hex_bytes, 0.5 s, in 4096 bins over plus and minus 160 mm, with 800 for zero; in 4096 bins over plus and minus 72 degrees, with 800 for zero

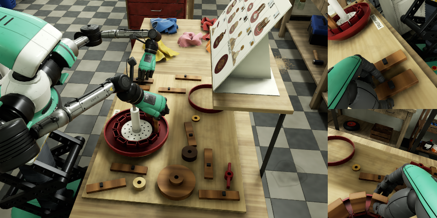R -31 663 747, 2 91 42, 99 5 -16, 11, tips 15 31 125, 25 56 126, 6 57 125, -10 43 56, -22 42 51. L -122 799 1136, -23 97 4, 13 0 99, 20, tips 15 -22 125, 15 -70 126, 6 -43 74, -10 -40 66, -22 -39 59. Base. Camera 826, -1 66 75, 100 1 0

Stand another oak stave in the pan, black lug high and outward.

8D180167F7F37FF7DBA167FC77C7F67F38BF7F58008A58018027E38627FD7E1846800800800800800800FF180378F7E980D8767E2800800800800800800800800800800800800
